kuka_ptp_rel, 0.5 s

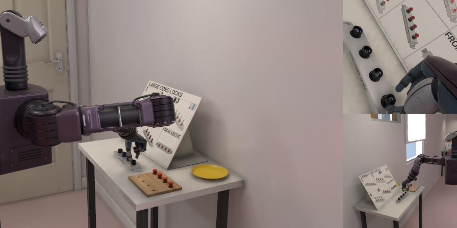R joints 94 21 -109 113 48 -66 87, 475 45 44, 0 0 -100, 94 33 0, 14, tips 12 21 104, 13 58 105, 5 37 62, -8 34 55, -18 33 50. Torso joints 578. Base. Camera -299 -1129 583, 61 75 -25, 78 -63 2

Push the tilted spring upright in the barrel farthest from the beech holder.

PTP_REL {A1 0.22, A2 -8.27, A3 2.94, A4 -6.42, A5 3.41, A6 -1.35, A7 -1.78}
GRIP(14.2)
